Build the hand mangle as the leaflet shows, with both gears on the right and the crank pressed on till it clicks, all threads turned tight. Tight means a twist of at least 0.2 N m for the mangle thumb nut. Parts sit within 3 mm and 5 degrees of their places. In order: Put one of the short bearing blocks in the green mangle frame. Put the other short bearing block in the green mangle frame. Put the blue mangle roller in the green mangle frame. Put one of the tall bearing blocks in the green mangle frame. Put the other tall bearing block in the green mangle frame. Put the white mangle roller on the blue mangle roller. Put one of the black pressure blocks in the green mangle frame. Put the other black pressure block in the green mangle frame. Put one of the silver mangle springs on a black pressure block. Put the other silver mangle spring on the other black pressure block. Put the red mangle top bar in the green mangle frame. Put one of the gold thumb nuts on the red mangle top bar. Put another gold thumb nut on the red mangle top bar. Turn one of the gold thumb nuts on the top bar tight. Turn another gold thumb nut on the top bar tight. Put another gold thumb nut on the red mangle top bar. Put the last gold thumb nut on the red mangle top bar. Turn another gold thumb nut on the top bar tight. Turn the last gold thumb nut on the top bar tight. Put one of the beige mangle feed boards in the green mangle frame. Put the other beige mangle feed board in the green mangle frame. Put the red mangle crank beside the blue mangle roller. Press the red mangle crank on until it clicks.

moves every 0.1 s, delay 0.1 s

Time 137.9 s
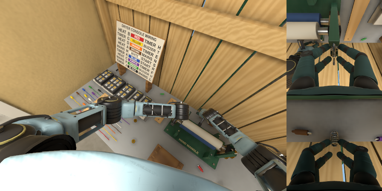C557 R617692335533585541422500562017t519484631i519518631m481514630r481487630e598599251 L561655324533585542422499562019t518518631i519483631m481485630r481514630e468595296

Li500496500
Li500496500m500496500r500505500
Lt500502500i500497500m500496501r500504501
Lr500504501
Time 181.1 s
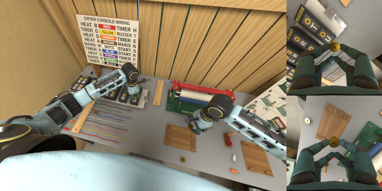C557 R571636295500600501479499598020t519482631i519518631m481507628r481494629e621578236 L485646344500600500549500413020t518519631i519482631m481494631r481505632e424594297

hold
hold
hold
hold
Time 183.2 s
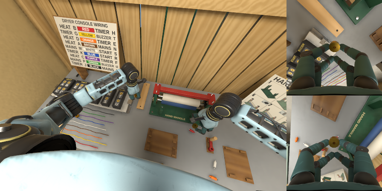C557 R572636295500600501479499598020t519482631i519518631m481507628r481494629e620577235 L484646344500600500549500413020t518519631i519482631m481494631r481505632e423594297

B510481500
R496499499
hold
hold
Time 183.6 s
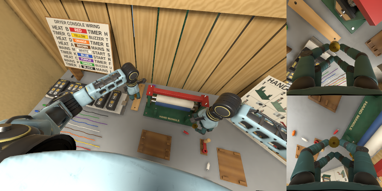C557 R572635295500600501479499598020t519482631i519518631m481507628r481494629e621577236 L484646344500600501549500413020t518519631i519482631m481494631r481505632e424594297

hold
hold
hold
hold
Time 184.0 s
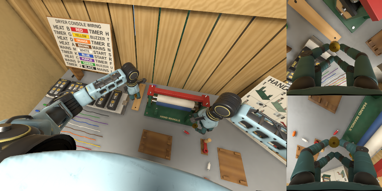C557 R572635295500600501479499598020t519482631i519518631m481507628r481494629e621577236 L484646344500600500549500413020t518519631i519482631m481494631r481505632e424594297

hold
hold
hold
R511495512 L504482501500504500500
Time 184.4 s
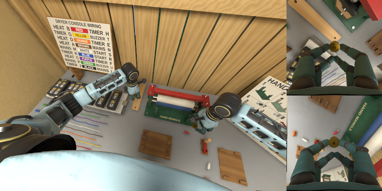C557 R573635295500600501479499598020t519482631i519518631m481507628r481494629e621577236 L485646344500600500549500413020t518519631i519482631m481494631r481505632e424594297

R523489525 L509462504500508500500
R536482539 L515443507500512500500
R543480546 L523438511500515500500e520474527
R546478550500500500500 L537450518500517500500e534468532
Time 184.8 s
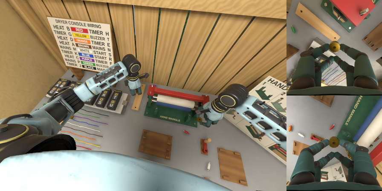C557 R583630306500600500479500598020t519482631i519518631m481507628r481494629e621576240 L489630347500600501538500408020t518519631i519482631m481494631r481505632e428589303

R545478550 L548470524500516501500e547469529
R540480544 L546495523499513500500
R533485536 L535511517500509500500
R523498525 L518514509
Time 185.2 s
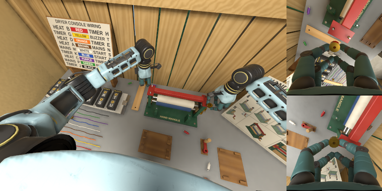C557 R597624322499600500479500598020t519482631i519518631m481507628r481494629e618574249 L504624354499600499522499402020t518519631i519482631m481494631r481505632e442581310

R514508516
R507511507500501499500
hold
hold
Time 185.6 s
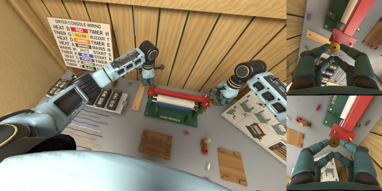C557 R601626327500600500480500598020t519482631i519518631m481507628r481494629e617575252 L506626356500600500520500402020t518519631i519482631m481494631r481505632e445581310

R500501499
hold
hold
hold
L499501499
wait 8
R498500499 L500501499
R496501499 L502501500500500499500
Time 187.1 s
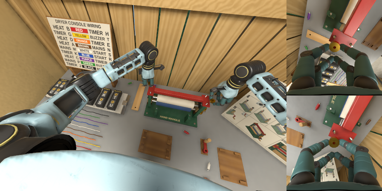C557 R601626327500600500480500598020t519482631i519518631m481507628r481494629e616575252 L506626356500600500521500402020t518519631i519482631m481494631r481505632e445581310

R494501499 L504502500
R492502498 L505502500
R492502498 L505502500500500499500
R492502498 L505502500
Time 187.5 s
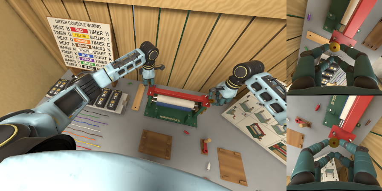C557 R599626327500600500480500598020t519482631i519518631m481507628r481494629e616575252 L507627356501600500521500402020t518519631i519482631m481494631r481505632e446581310

R493502498 L505502500
R493502498501499500500 L504503500501500499500
R494503498 L503504500
R496505499 L502506499
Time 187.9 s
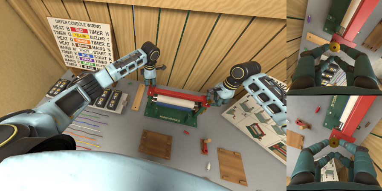C557 R597627326500600500479500598020t519482631i519518631m481507628r481494629e616576252 L509627356501600500521500402020t518519631i519482631m481494631r481505632e447581310

R498506499i500486495 L500506499
R499507499 L500507499
R499507499 L499507499
R499508499 L499507499
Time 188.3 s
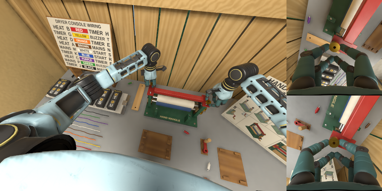C557 R596629326500600501479499598020t519481631i519518631m481507628r481494629e616576252 L510629356502600501521500402020t518519631i519482631m481494631r481505632e448582310

R499507499 L499505499
hold
L499502499
hold
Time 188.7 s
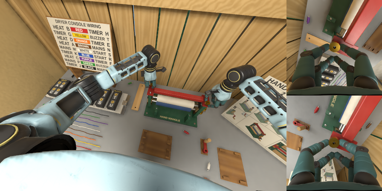C557 R596631327500600501479499598020t518482631i519518631m481507628r481494629e615577252 L510631356502600501521500402020t518519631i519483631m481494631r481505632e448582310

hold
R499500499 L499500499
hold
hold
L499501499
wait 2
R499500498500504500500 L499501500500504500500
R499500495499524500500 L499501503500523501500
R499500491499547500500 L500501506500546502500
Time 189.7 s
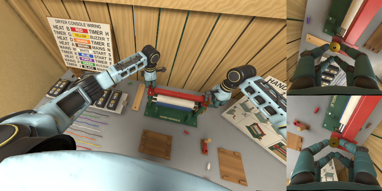C557 R596631326500600500487500599020t518482631i519518631m481507628r481494629e615577252 L510631357502600500513500401020t519519631i519483631m481494631r481505632e448582310

R497500489499563500500 L501501508500563502500
R495501488500569500500 L503501509500569501500
R493500489500571500500 L505501508500571500500
R491500490500571500500 L507501506500571500500
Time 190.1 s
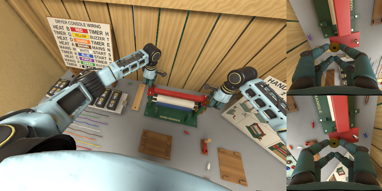C557 R595631323500600500560500580020t518482631i519518631m481507628r481494629e615580249 L511631360500600500440500420020t519519631i519482631m481494631r481505632e451577312

R489500492500571500500e496509496 L508501504500571500500
R488501494500571500500t500505498i500489496m500495498r500505498e495510498 L509501503500571500500t500495498i500510496m500511495r500489495
R488501497500571500500t500502499i500496499m500498499r500502499e492511501 L510501500500571499500t500498500i500504499m500504499r500496499
R488500499500567500500t500499500i500501500m500501500r500499500e490513503 L509501498500568499500t500501500i500499500m500499500r500501500
